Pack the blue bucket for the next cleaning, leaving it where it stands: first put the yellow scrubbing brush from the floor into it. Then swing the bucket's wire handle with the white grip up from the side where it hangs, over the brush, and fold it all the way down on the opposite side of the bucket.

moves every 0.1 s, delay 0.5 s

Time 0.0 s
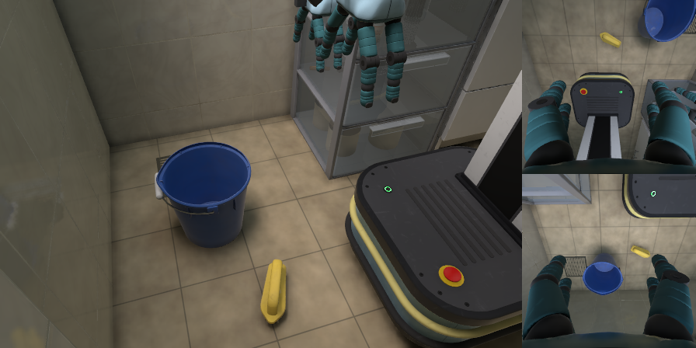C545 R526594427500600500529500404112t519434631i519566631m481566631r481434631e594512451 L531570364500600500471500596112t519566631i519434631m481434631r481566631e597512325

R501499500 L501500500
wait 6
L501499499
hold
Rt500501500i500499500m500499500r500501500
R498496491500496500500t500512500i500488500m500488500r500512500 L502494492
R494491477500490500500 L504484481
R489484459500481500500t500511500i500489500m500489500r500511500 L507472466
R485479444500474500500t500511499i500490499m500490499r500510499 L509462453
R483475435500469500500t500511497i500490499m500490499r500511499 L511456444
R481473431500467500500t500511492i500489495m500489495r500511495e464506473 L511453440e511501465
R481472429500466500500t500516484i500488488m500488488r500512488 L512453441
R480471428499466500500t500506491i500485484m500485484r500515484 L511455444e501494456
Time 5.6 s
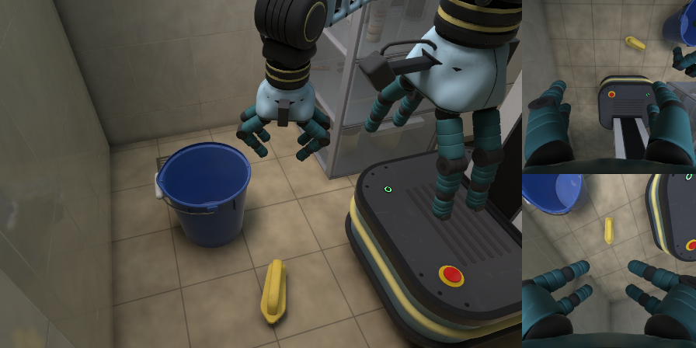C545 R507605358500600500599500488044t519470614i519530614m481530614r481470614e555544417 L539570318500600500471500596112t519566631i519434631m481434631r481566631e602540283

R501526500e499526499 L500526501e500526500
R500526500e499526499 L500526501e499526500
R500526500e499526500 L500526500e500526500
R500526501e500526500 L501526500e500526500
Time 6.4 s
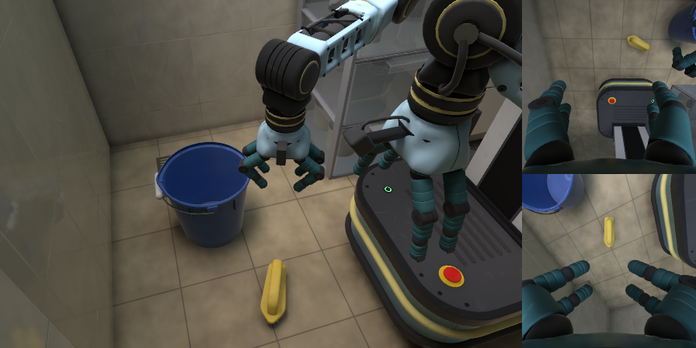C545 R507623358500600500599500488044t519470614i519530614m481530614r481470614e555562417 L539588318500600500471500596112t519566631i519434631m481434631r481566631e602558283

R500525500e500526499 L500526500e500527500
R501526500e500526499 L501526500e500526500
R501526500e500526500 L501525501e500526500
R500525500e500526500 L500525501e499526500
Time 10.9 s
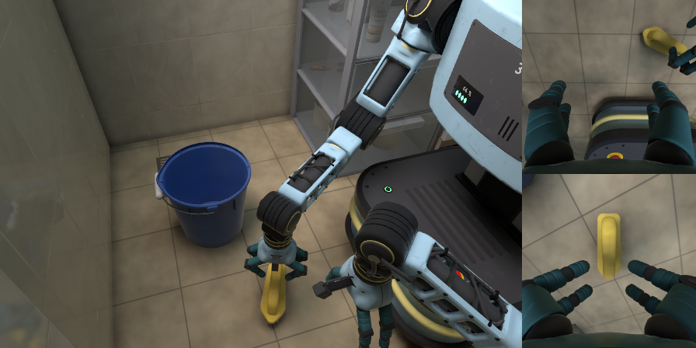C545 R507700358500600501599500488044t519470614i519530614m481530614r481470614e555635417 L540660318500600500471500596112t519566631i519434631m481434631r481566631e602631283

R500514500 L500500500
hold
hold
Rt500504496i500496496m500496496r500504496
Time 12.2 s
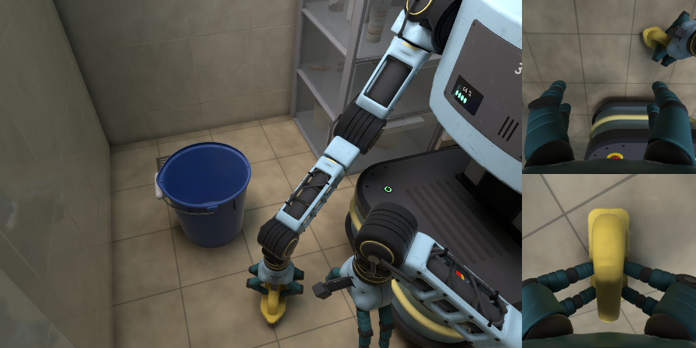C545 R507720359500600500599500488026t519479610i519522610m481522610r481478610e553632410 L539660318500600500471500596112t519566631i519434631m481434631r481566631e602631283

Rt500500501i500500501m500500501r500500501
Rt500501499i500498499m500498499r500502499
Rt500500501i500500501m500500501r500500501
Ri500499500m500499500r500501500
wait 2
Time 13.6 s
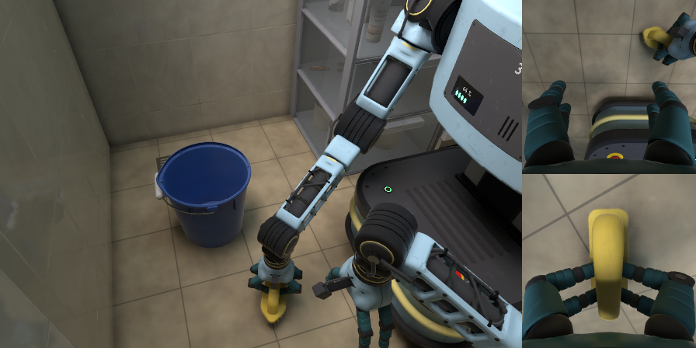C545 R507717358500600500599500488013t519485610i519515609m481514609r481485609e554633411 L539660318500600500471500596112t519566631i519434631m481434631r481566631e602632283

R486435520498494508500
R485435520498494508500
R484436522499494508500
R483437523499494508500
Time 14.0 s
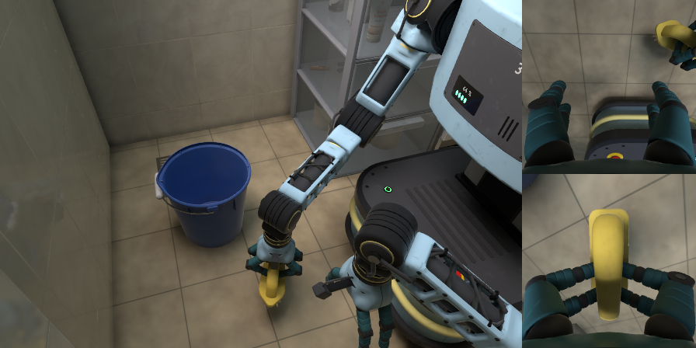C545 R505698361496600498599504490013t519485610i519515609m481514609r481485609e556636420 L539660318500600500471500596112t519566631i519434631m481434631r481566631e602632283

R477443530500493506500e481490516
R472452537502493503500t500501499e479487516
R465466545504493500500e475483518
R461479549506493497500e470475527
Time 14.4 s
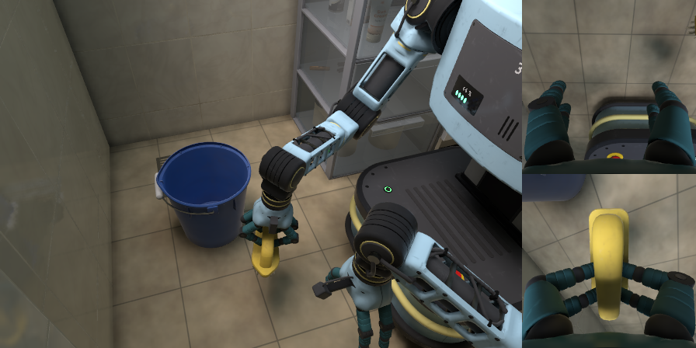C545 R500676367486599495599513496013t519485610i519515609m481514609r481485609e555636429 L539660318500600500471500596112t519566631i519434631m481434631r481566631e602631283

R458490552508493494500e466467534
R457497553509493493500e465460537
R458500553508494492500e467457534
R460501551508495492500e472457528
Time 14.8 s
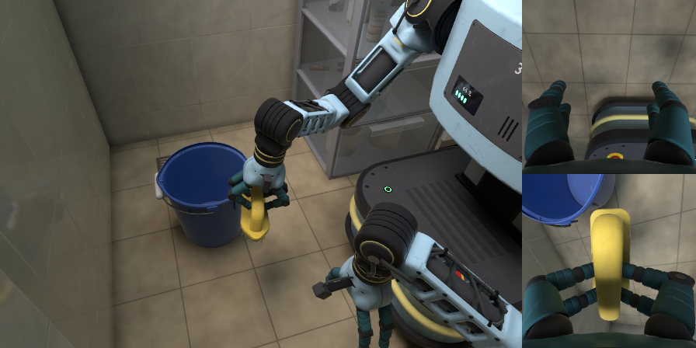C545 R493656377479598493598521504013t519485610i519515609m481515609r481485609e549633435 L539660318500600500471500596112t519566631i519434631m481434631r481566631e602632283

R464501547507496493500e477461520
R469500541506496495500e482469511
R474500534505496496500
R480500526504497497500
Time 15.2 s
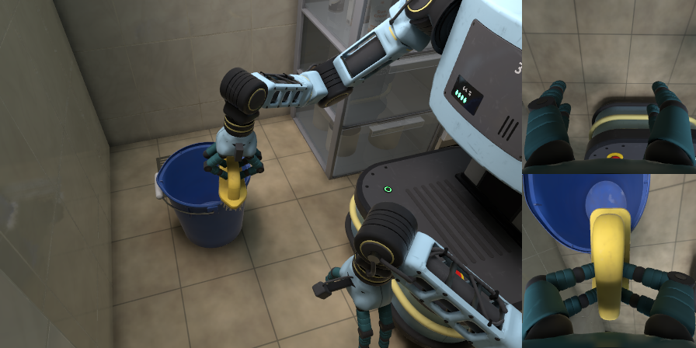C545 R479652394485599500598515514013t519485609i519515609m481515609r481485609e538623445 L539660318500600500471500596112t519566631i519434631m481434631r481566631e602631283

R488500516
hold
hold
hold
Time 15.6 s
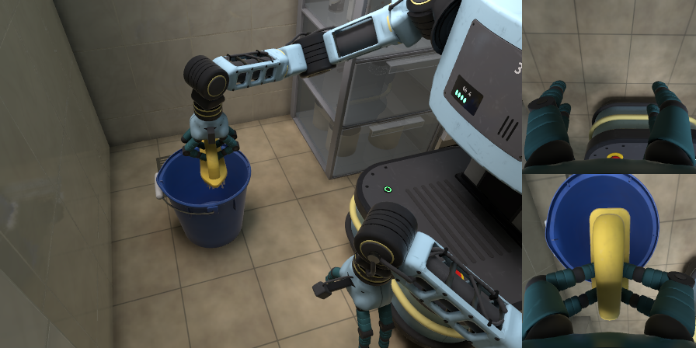C545 R467653411495600508598504521013t519485609i519515609m481515609r481485609e529610453 L539660318500600500471500596112t519566631i519434631m481434631r481566631e602631283

hold
hold
hold
R500498499m500500501
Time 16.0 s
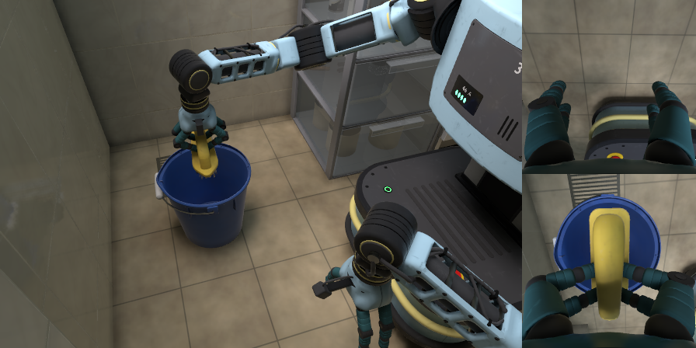C545 R461653418498599511597500523013t519485609i519515609m481515609r481485609e527606453 L539660318500600500471500596112t519566631i519434631m481434631r481566631e602631283

hold
hold
R501498500m500500499
Rm500500499
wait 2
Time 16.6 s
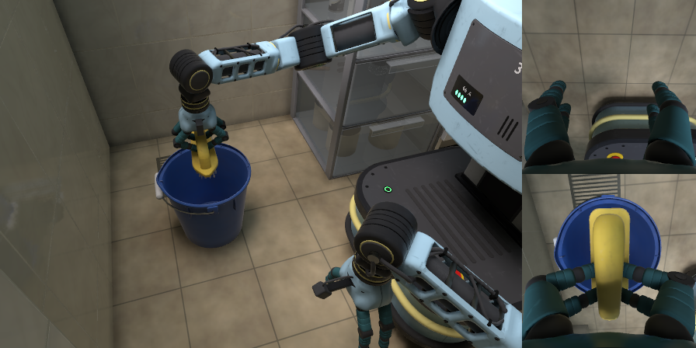C545 R461653418497599511597500523013t519485609i519515609m481515609r481485609e527606453 L539660318500600500471500596112t519566631i519434631m481434631r481566631e602631283

R501501500 L500502500
R500506500e499506499 L500507500e500507500
R500514500e499515499 L501514500e500516500
R500522500e499523499 L501523500e500523500
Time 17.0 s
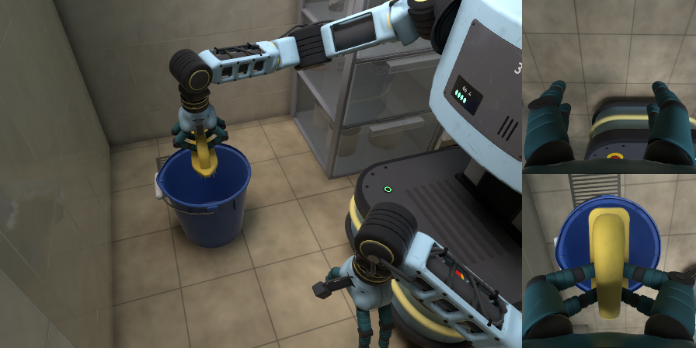C545 R461653418497599511597500523013t519485609i519515609m481515609r481485609e527606453 L539660318500600500471500596112t519566631i519434631m481434631r481566631e602631283

R501528500t500500501e500527499 L500529500e501526500
R501530500e500527499 L500531500e502526500
R501528500e500526499 L500528500e501526500
R500525499e499525499 L501526500e500526500
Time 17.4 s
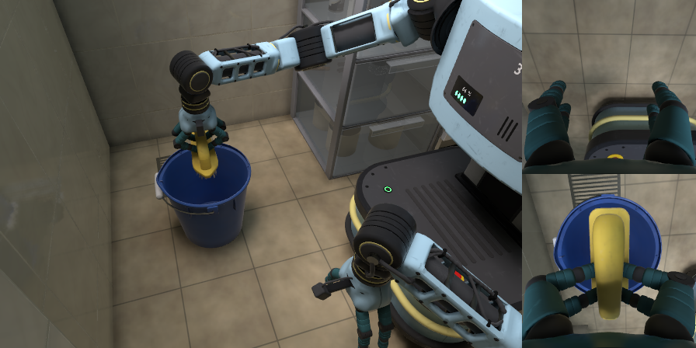C545 R461654418497599511597500523013t519485609i519515609m481515609r481485609e527607453 L539661318500600500471500596112t519566631i519434631m481434631r481566631e602632283

R500524500t500500499e499526499 L500526500e500526500
R500524500e499526499 L500525500e500526500
R500524500e500526499 L500525500e500526500
R500523500e499525499 L500524500e500526500
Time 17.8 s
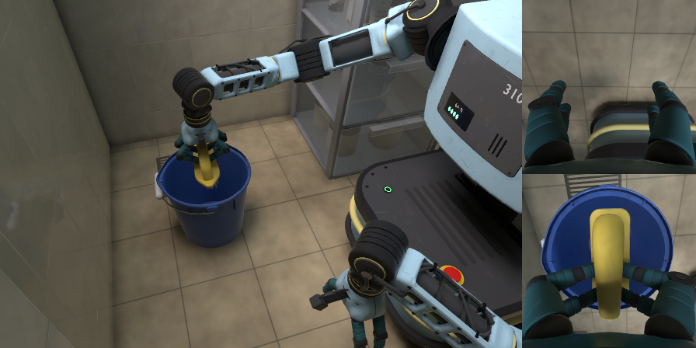C545 R462664418497599511597500523013t519485610i519515609m481515609r481485609e527615453 L539671318500600500471500596112t519566631i519434631m481434631r481566631e602640283

R500524500e499525499 L500524500e500526500
R501521500e499525500 L500522500e499525500
R501516500e499522500 L500517500e497523500
Rt500501500i500499500 Le498515500
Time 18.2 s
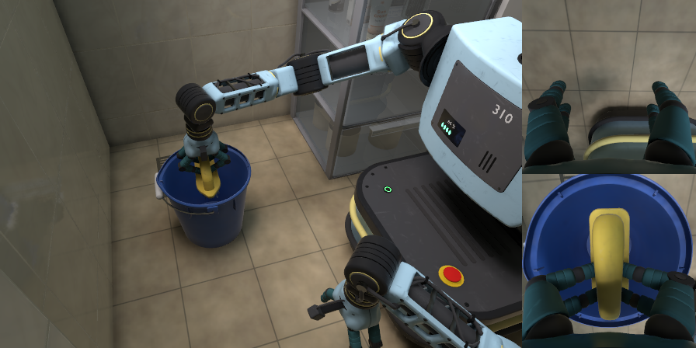C545 R462673418497599511597500523013t519485609i519515609m481515609r481485609e527624452 L539680318500600500471500596112t519566631i519434631m481434631r481566631e602649283

hold
hold
hold
R500502500
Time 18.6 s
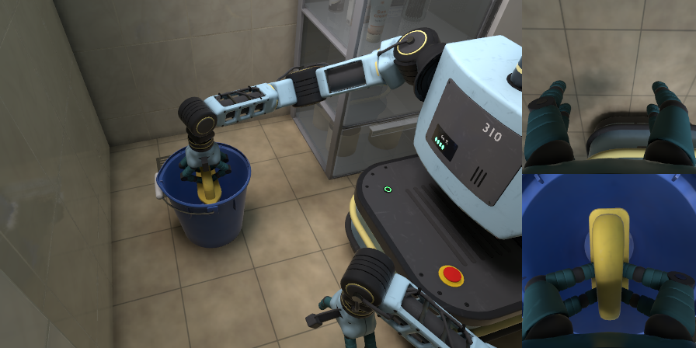C545 R462681418497599511597500523013t519485609i519515609m481515609r481485609e527633452 L539688318500600500471500596112t519566631i519434631m481434631r481566631e602658283

R501514499t500500499 L501500500
R501528499
R501543499
R501552500501500500500
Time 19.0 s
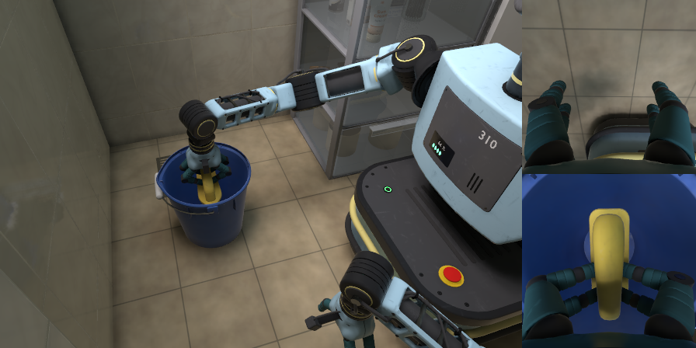C545 R462683418497599511597500523013t519486609i519514609m481515609r481485609e527636453 L539690318500600500471500596112t519566631i519434631m481434631r481566631e601662283

R502555500
R502553499i500500499
R502546499
R501538499
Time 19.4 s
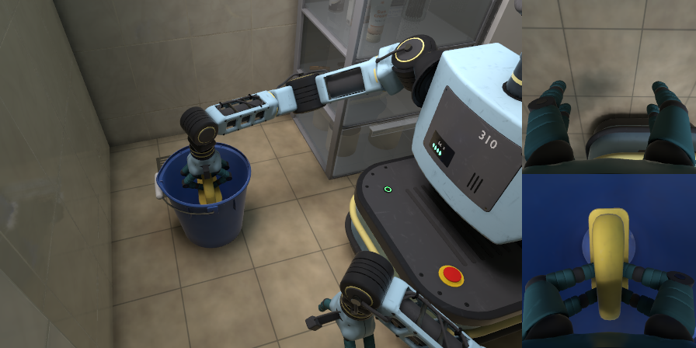C545 R462689417497599511597500523013t519485609i519514609m481515609r481485609e527637452 L539690318500600500471500596112t519566631i519434631m481434631r481566631e602662283

R501529499
R500521500t500494500i500506499m500506500r500494500
R500512500t500483505i500518504m500517505r500484505
R500505500t500480506i500520505m500515505
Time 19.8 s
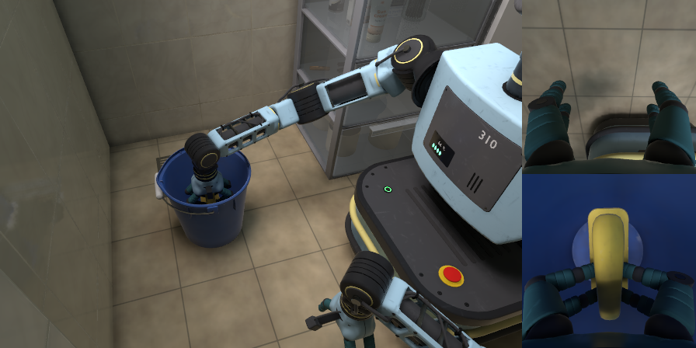C545 R462707417498599512597499523013t519485609i519514609m481515609r481485609e529642448 L540690318500600500471500596112t519566631i519434631m481434631r481566631e602662283

Ri500517505
Rt500497502i500505503
Rt500500499i500501501
Rt500501499
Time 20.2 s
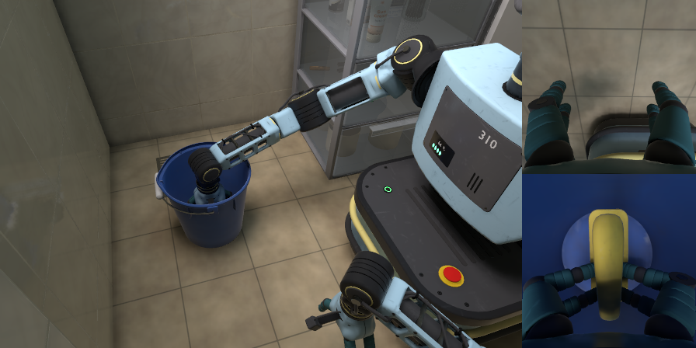C545 R462718417498599512597499523019t519482609i519517609m481518609r481483609e530645444 L539690318500600500471500596112t519566631i519434631m481434631r481566631e602662283

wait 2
R500486500500501500500t500495504i500504503m500505504r500495504
R500470500500504500500
R500451500499513500500
R500441500498523499500i500502501
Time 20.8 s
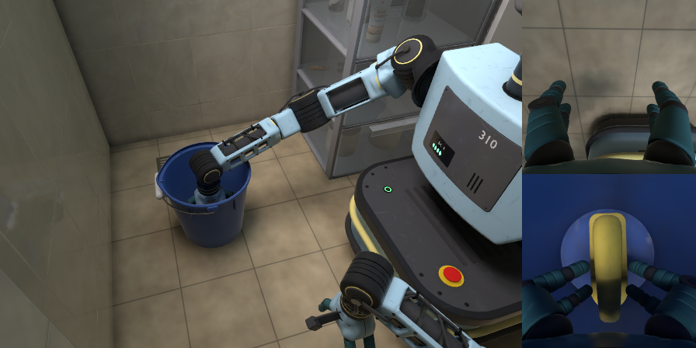C545 R462719417497599512597500523045t519470614i519531615m481530614r481470614e530645444 L540690318500600500471500596112t519566631i519434631m481434631r481566631e602662283

R499442501497533498500
R499448501496539497500
R500456501496543497500
R500460501496544497500
R500462500496545498500
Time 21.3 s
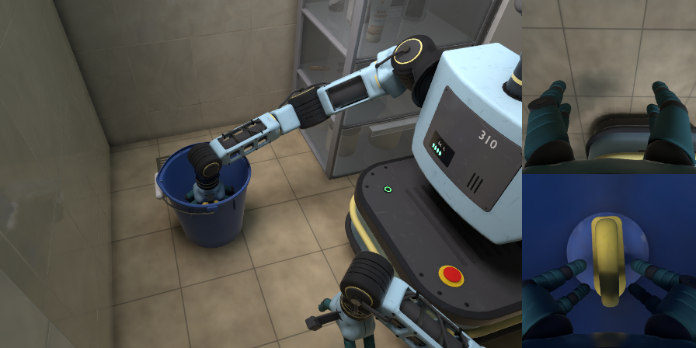C545 R462710417498599512598500518053t519465618i519534617m481535618r481466617e530644447 L539690318500600500471500596112t519566631i519434631m481434631r481566631e602662283

R500462500496545498500
R500463501496544498500
R500463501496544497500e495490504
R500464501496544497500e495485510
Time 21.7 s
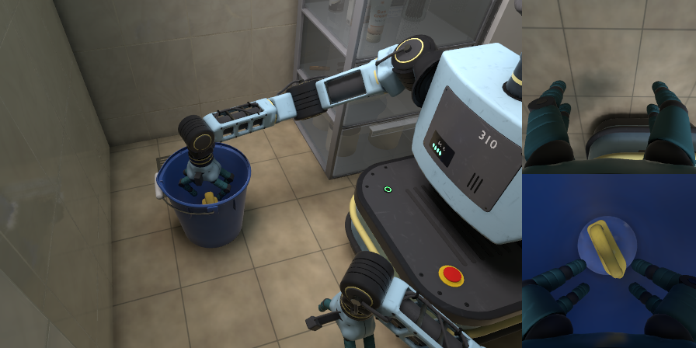C545 R462692417504600507597498476054t519465618i519535618m481535618r481465618e528640449 L540690318500600500471500596112t519566631i519434631m481434631r481566631e602662283

R499465500496544498500e495480516
R497469499496543498500e496479516
R493473498496543499500e496479514
R489479497496544500500e496485507
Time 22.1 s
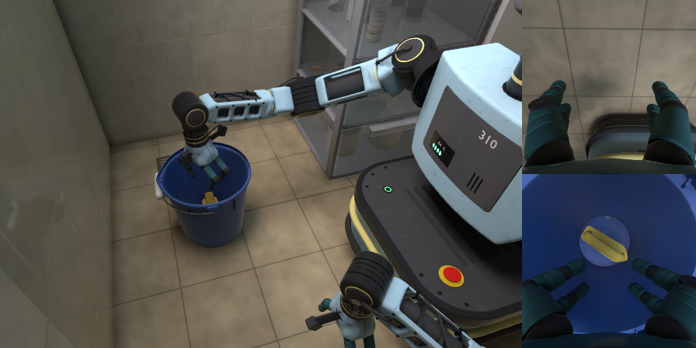C545 R462679417507600499571494430054t519465618i519535618m481535618r481465618e526638449 L539690318500600500471500596112t519566631i519434631m481434631r481566631e602662283

R484485496496544501500e497492500
R479493494497544502500e496497493
R474498493497544503500
R471503491498544504500
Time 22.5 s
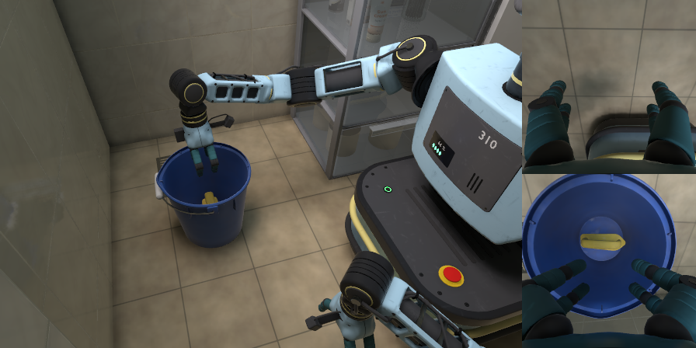C545 R462667417506599490526489404054t519465618i519535618m481535618r481465618e525632453 L539690318500600500471500596112t519566631i519434631m481434631r481566631e602662283

R469504491498544505500
R470505490499543505500
R471505490499541505500
R473505491499537504500
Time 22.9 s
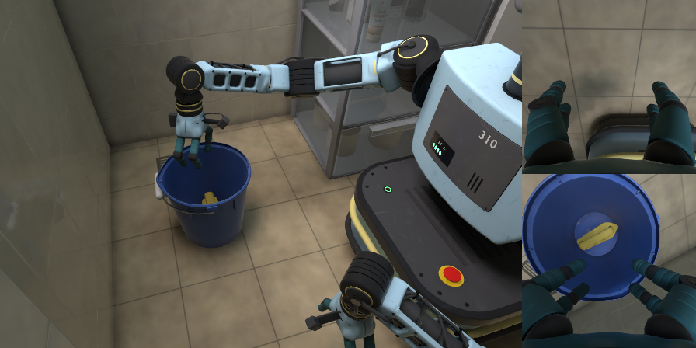C545 R456662415499599485475485404054t519465618i519535618m481535618r481465618e524628454 L539690318500600500471500596112t519566631i519434631m481434631r481566631e602662283

R476505493499533504500
R481503494499526504500
R486502495500520503500
R491501497500512502500
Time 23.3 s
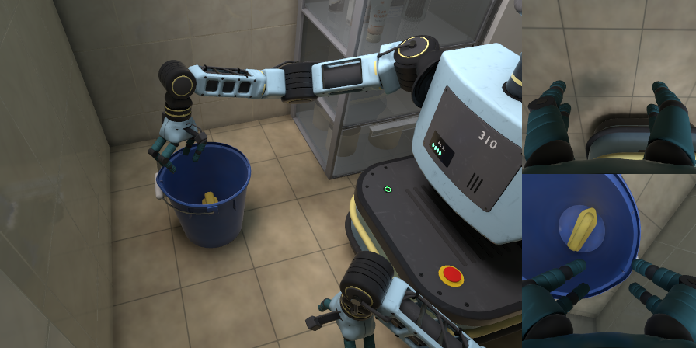C545 R446663412488598486431481430054t519465618i519535618m481535618r481465618e521628448 L539690318500600500471500596112t519566631i519434631m481434631r481566631e602662283

hold
R499500500
hold
hold
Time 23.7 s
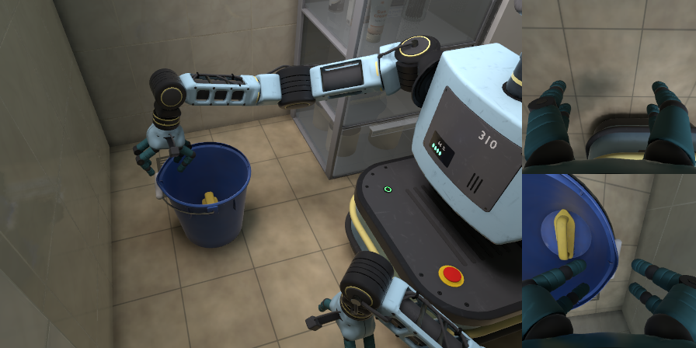C545 R437665410480598491409478464054t519465618i519535618m481535618r481465618e519626440 L539690318500600500471500596112t519566631i519434631m481434631r481566631e602662283

R499514502500502501500
R497529504500504501500
R497541504
R498543502
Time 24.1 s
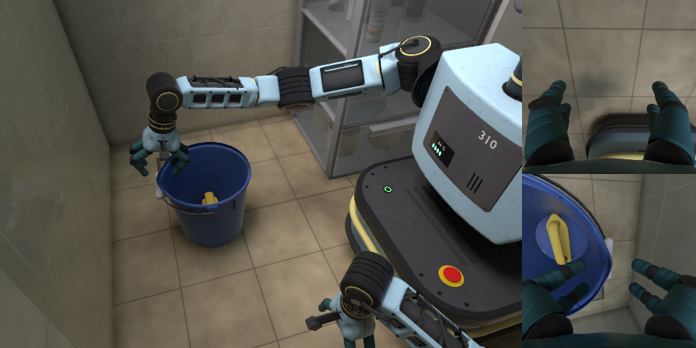C545 R434665409477597493406476474054t519465618i519535618m481535618r481465618e518625438 L540690318500600500471500596112t519566631i519434631m481434631r481566631e602662283

R500540501
R501536500
R503530501
R505524501
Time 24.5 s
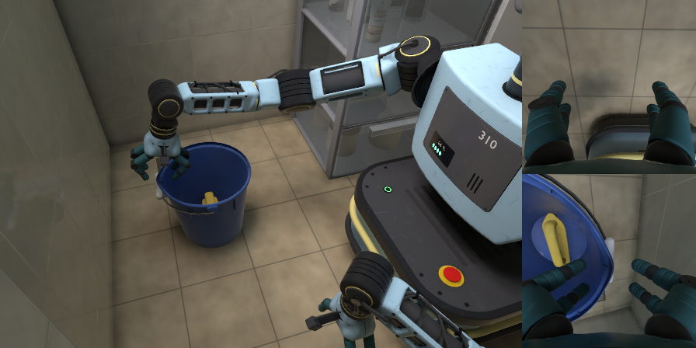C545 R434671410477597494406476476054t519465618i519535618m481535618r481465618e519626437 L540690318500600500471500596112t519566631i519434631m481434631r481566631e602662283

R507513502
R509502502
R508489502
R507480502
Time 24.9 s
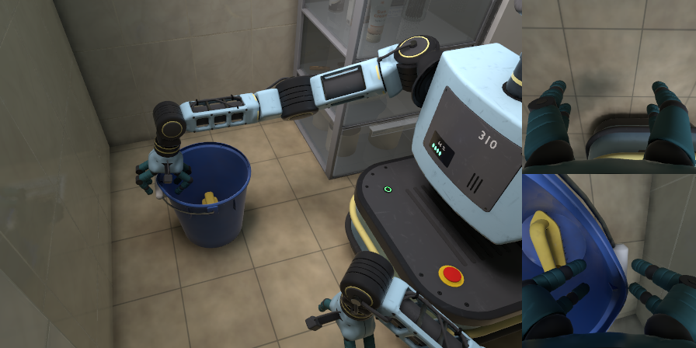C545 R434685411477597494406476477054t519465618i519535618m481535618r481465618e520630435 L539690318500600500471500596112t519566631i519434631m481434631r481566631e602662283

R505471501
R505465501
R507458501501502498500
R512454501501504496500
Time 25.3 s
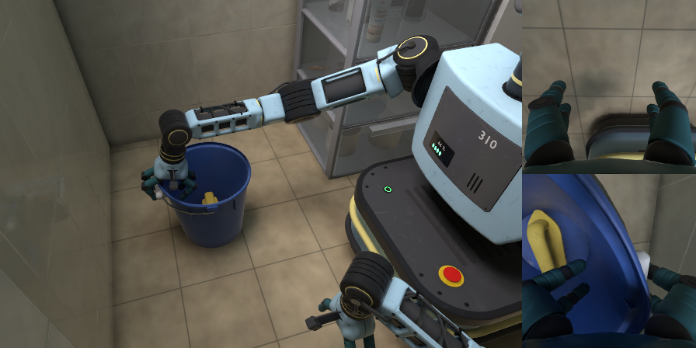C545 R436690411476597494406475477054t519465618i519535618m481535618r481465618e521634437 L539690318500600500471500596112t519566631i519434631m481434631r481566631e602662283

R518454497502507492500m500499499
R524458493502511489500
R530461491502513487500e493486494
R534461492501515487500e496489498
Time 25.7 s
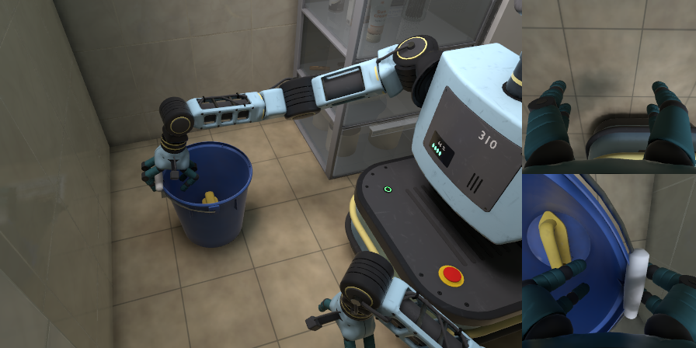C545 R438680411476597494406475477054t519465618i519535618m481536618r481465618e522634441 L540690318500600500471500596112t519566631i519434631m481434631r481566631e602662283

R536465495501515488500e498492503
R537473495500515489500e499492510
R536488495500515489500e501493516
R536501493500516490500e503496519
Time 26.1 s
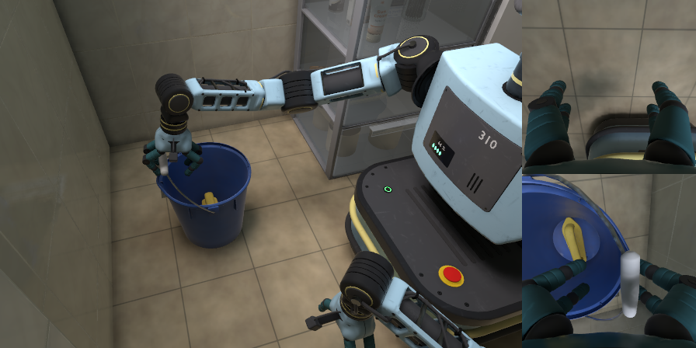C545 R444665410484599498402484486054t519465618i519535618m481535618r481465618e521630442 L539690318500600500471500596112t519566631i519434631m481434631r481566631e602662283

R534513493499516490500e505501518
R532520492498516491500e507503519
R529526492498516492500m500501500e508504519
R527530491498516493500e508504518
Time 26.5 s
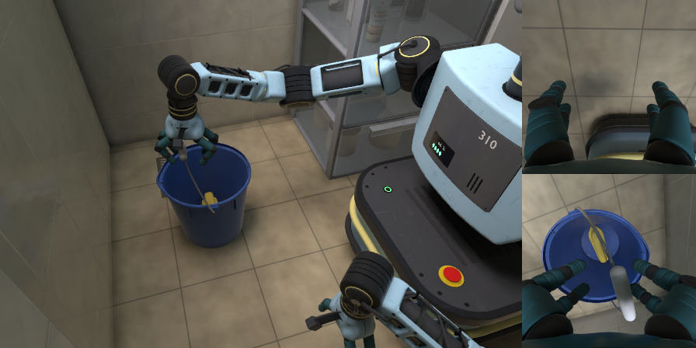C545 R456654408497600500400497503054t519465618i519535618m481535617r481465618e520627443 L540690318500600500471500596112t519566631i519434631m481434631r481566631e602662283

R524534490498516493500e507505514
R519534489497515494500
R513532486497513495500
R508529483498510497500
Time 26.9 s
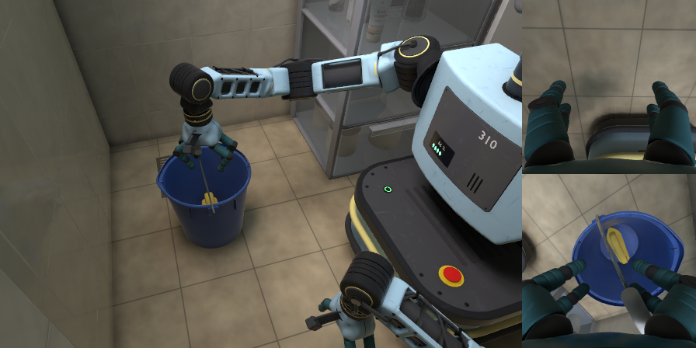C545 R468658406507600499403507522054t519465618i519535618m481535617r481465618e521627450 L539690318500600500471500596112t519566631i519434631m481434631r481566631e602662283

R504526483499507498500
R501523486499505499500
R501521491
R501519495
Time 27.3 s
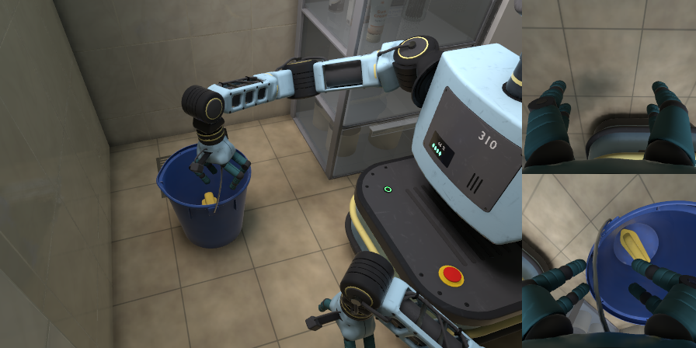C545 R476669402513599495409514539054t519465618i519535618m481535617r481465618e524629455 L540690318500600500471500596112t519566631i519434631m481434631r481566631e601662283

R504514496
R506509496
R505504497
hold
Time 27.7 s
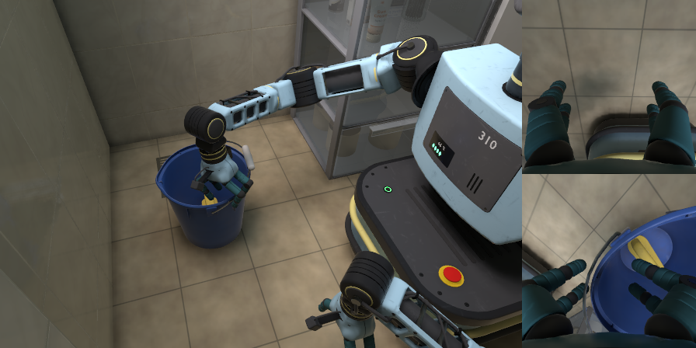C545 R477678397515599492413517546054t519465618i519535618m481535617r481464618e525633452 L539690318500600500471500596112t519566631i519434631m481434631r481566631e601662283

R501500499
hold
hold
hold
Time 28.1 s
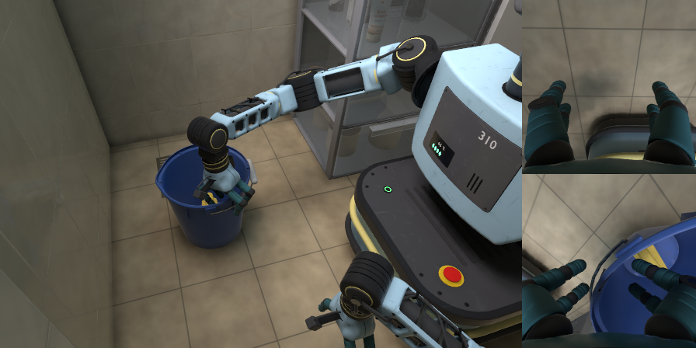C545 R478683395515599492413517547054t519465618i519535618m481535617r481465618e526635451 L539690318500600500471500596112t519566631i519434631m481434631r481566631e601662283

R500491500
R501481500
R501470500
R501464499
R500460500e492479503
R499456500500500501500t500496505i500506508m500506508r500494508e490472505
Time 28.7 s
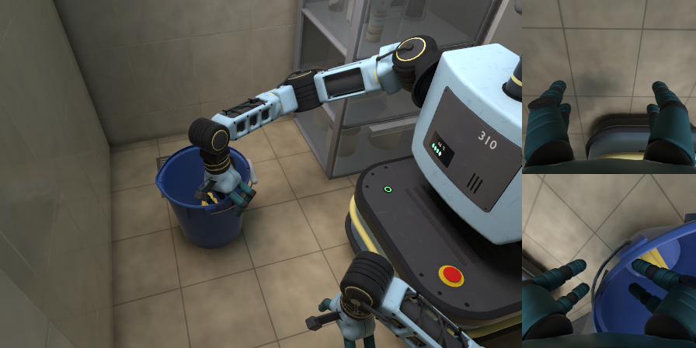C545 R479684395515599492413517547054t519465618i519535618m481535617r481465618e526635451 L540690318500600500471500596112t519566631i519434631m481434631r481566631e601662283

R496451500500500505500t500486513i500510513m500510513r500490513e491466509
R493446499499500509500r500491511e493468509
R487443499498500512500t500492507i500508507m500509507r500492507e493470505
R482444498498500513500i500505503e493470501
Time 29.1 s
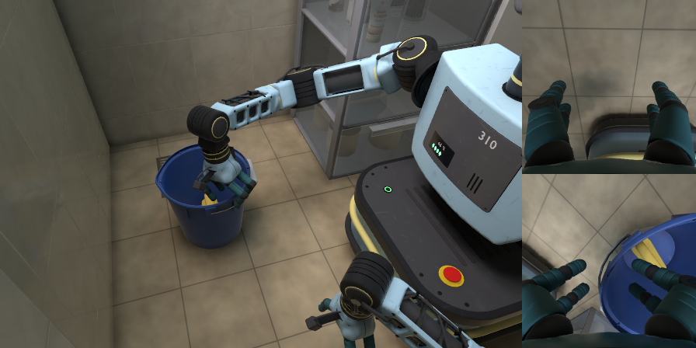C545 R479674395515599492413517547054t519465618i519535618m481535617r481465618e525633452 L539690318500600500471500596112t519566631i519434631m481434631r481566631e601662283

R479449498499500512500r500497501e493470497
R480455498499500510500e493472494
R482463498499500508500e495480493
R485470498499500507500
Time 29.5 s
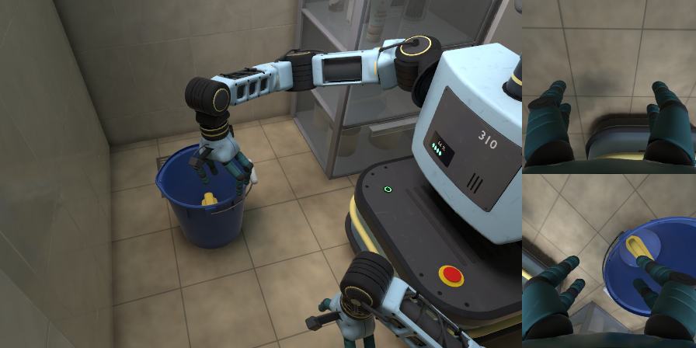C545 R477657394508599491412511546076t519452630i519545629m481544629r481455629e522623454 L540690318500600500471500596112t519566631i519434631m481434631r481566631e602662283

R491481499
hold
R499497500
R500499500500500501500
